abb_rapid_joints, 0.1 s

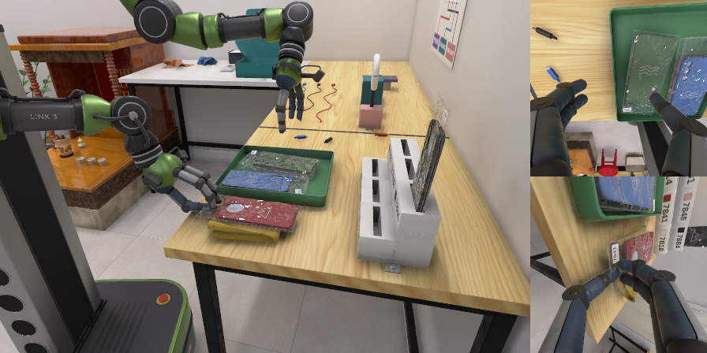R joints -32 -20 99 -13 -68 49, 427 -132 825, 81 -20 -55, 53 -13 84, 0, tips 0 -7 145, 12 8 146, -12 8 146. L joints -3 26 68 39 -104 79, 598 126 913, 0 0 -100, -36 -93 0, 87, tips 0 53 145, 12 -52 147, -12 -52 147. Torso joints 730. Base. Camera 568 -723 1203, -4 88 -47, 100 2 -4
T_ROB_R: MoveAbsJ [-31.7,-19.8,99.4,-12.9,-68.3,49.4], vmax, fine, tool0;
T_ROB_R: g_MoveTo 0.0;
T_ROB_R: Set_thumb [0.0,-6.9,144.7];
T_ROB_R: Set_index [11.5,8.2,146.1];
T_ROB_R: Set_middle [-11.5,8.2,146.3];
T_ROB_L: MoveAbsJ [-3.0,26.2,67.5,39.1,-104.3,78.5], vmax, fine, tool0;
T_ROB_L: g_MoveTo 87.3;
T_ROB_L: Set_thumb [0.0,52.6,145.3];
T_ROB_L: Set_index [11.5,-51.8,146.9];
T_ROB_L: Set_middle [-11.5,-51.8,146.9];
Set_torso [729.6];
Set_base [0.0,0.0,0.0];

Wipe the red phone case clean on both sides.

T_ROB_R: MoveAbsJ [-27.5,-21.9,101.1,-10.9,-68.1,44.5], vmax, fine, tool0;
T_ROB_R: Set_thumb [0.0,20.0,127.5];
T_ROB_R: Set_index [11.5,-14.8,134.1];
T_ROB_R: Set_middle [-11.5,-15.1,134.2];
T_ROB_L: MoveAbsJ [-3.1,26.2,67.8,39.1,-104.4,78.7], vmax, fine, tool0;
T_ROB_L: Set_thumb [0.0,52.9,145.3];
T_ROB_L: Set_index [11.5,-52.1,147.0];
T_ROB_L: Set_middle [-11.5,-52.1,146.9];
Set_base [0.2,0.1,0.0];
